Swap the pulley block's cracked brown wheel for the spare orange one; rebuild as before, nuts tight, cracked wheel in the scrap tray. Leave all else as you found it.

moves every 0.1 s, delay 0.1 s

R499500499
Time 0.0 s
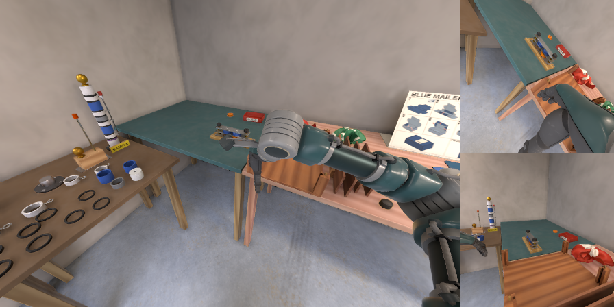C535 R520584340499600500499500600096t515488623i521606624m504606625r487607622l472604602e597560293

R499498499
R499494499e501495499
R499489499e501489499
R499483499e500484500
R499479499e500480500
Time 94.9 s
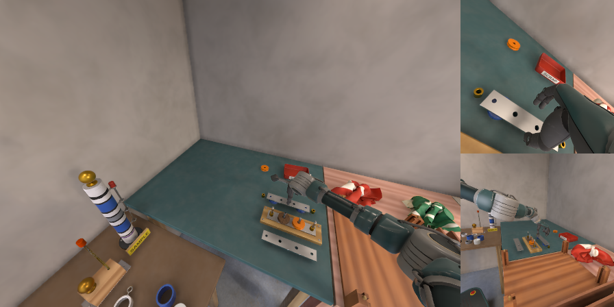C535 R574653376499600501541500591054t515512625i524581625m506581625r490541562l478539555e603590280

R489469479t500495500i500505500m500505500r500500502l500500503
R481485464r500500502l500500502
R477496456r500500502
R477500456t500499500r500500502
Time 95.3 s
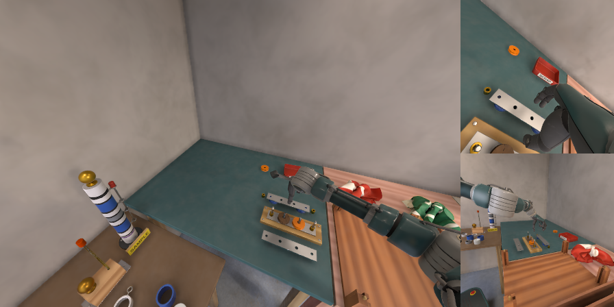C535 R569642366499600501541499591062t515508625i524585625m506585625r490540564l478539559e608585276

R480512462
R485524471
R491532484
R495533494e496509501
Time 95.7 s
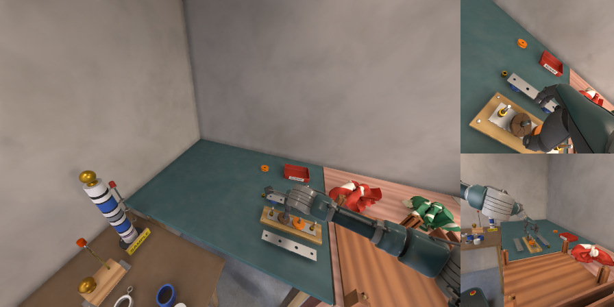C534 R562648352499600501541500591063t515507625i524586625m506586625r490540566l478539559e611587271

R498528499e496508502
R499520500
R500510499
hold
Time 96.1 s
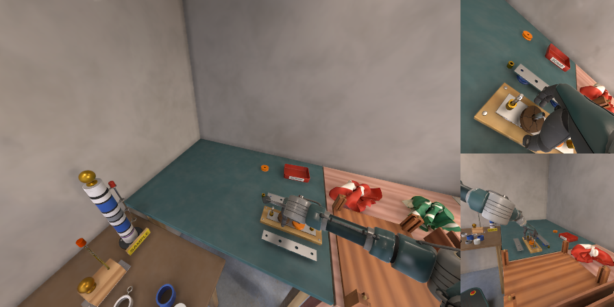C535 R562659352499600500541500591063t515507625i524586625m506586625r490540566l478539559e609591271

R499499499
hold
Rt500502500i500497500m500497500
R499500499t500504500i500495500m500495500
R499501499499500499500t500504500i500495500m500495500
Rt500504500i500495500m500495500
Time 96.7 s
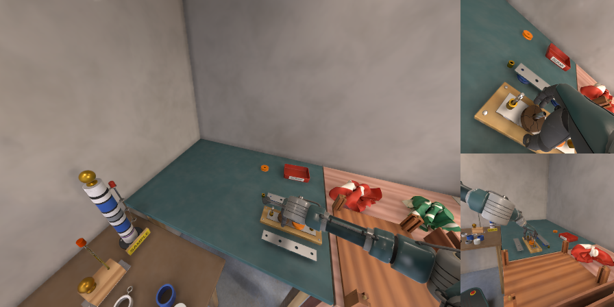C535 R562659352499600500541500591058t515510625i524582625m506583625r490540566l478539559e609591271

R499499499t500504500i500495500m500495500
Rt500504500i500495500m500495500
Rt500504500i500495500m500495500
Rt500504500i499500500m500495500
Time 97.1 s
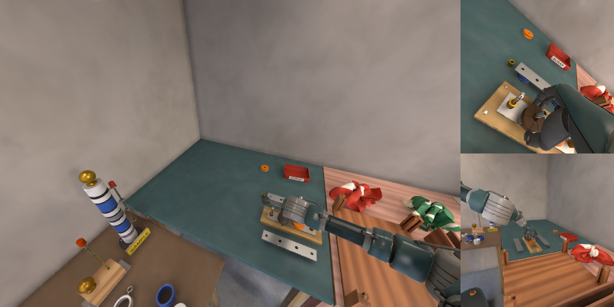C535 R562659351500600499541500591048t515514625i524577625m506577625r490540566l478539559e609591271

Rt500499500i500501500m500500499
Rt500506499i500497500m500497499
Rt501513498i500493499m500494498r500500497l501501498
Rt501518497i499490499m500491498
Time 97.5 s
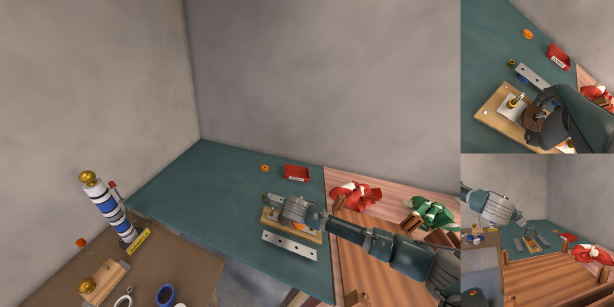C535 R562659351500600499541500591046t515516624i524577625m506577625r490540566l478539559e609591271

Rm500491498r500500497l501501497
Rt501517497i499490498m500490497r500500497l501500497
Rm500490498
R499496499r500500497l500500498
R499492499r500501497l500500498
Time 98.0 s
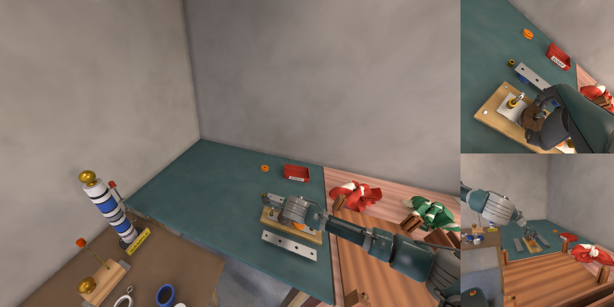C535 R562659351500600499541500591044t515517624i524576625m506575625r490540561l479539555e609591271

R499483499
R499474499r500501497l500501498
R499467499
R500466500500499500500
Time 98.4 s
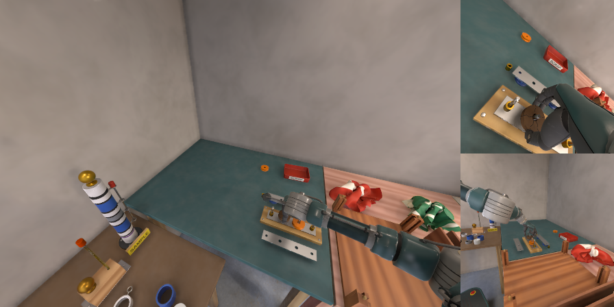C535 R562653351500600500541500591044t515516624i524576625m506575625r490541558l479540553e610589271

R503471507500494500500i499491499r500501499l500501499
R508480514500489500500
R514490521500485500500
R516497525500483500500e503491499
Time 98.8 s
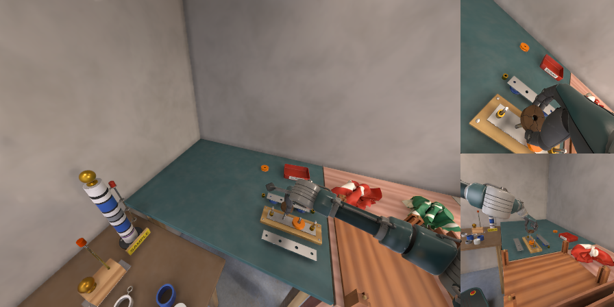C534 R563642355500600500533500594044t515516624i524576625m506575625r490542557l478541552e612584270

R516500525500483500500e501492502
R515499524500482500500
R514499523500482500500
R514499523501482500500
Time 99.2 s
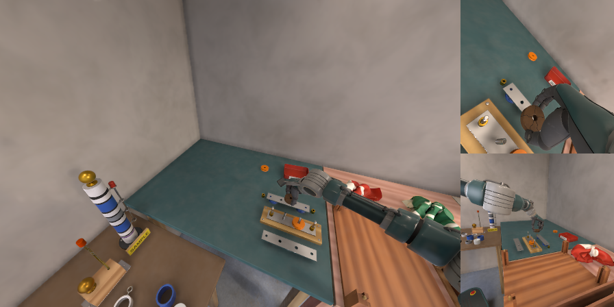C535 R570641365500600499509501600044t515516624i524575625m506575625r490542557l478541552e612581271

R514500523501482500500
R515499523501482500500
R516499524501482500500
R516500525501482500500
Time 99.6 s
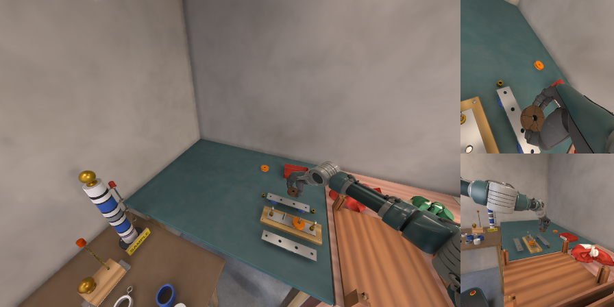C535 R577641375500600499483501598044t515516624i524575625m506575625r490542557l478541552e610581275

R517502528500482500500
R517507528500484500500
R511518519501490500500
R505526508
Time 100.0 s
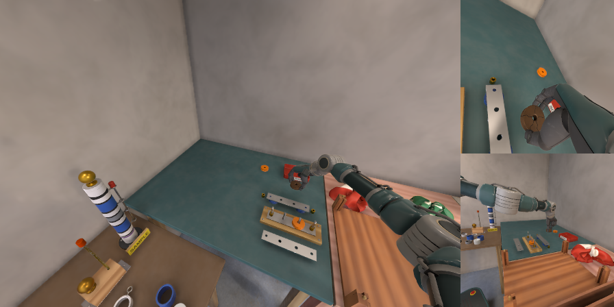C535 R584642387500600499459501591044t515516624i524575625m506575625r490542557l478541552e601584285

R502519500
hold
hold
hold
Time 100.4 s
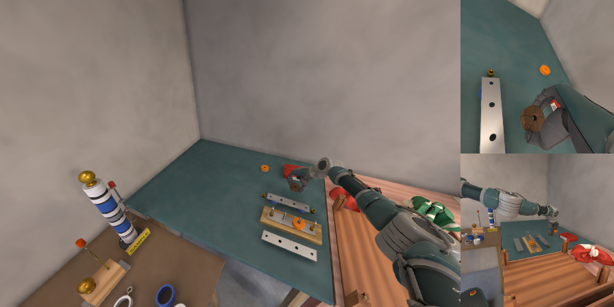C535 R586650389500600500456500590044t515516624i524575625m506575625r490542557l478541552e596588288

R499499499
B505498500
B514493500
B526488500
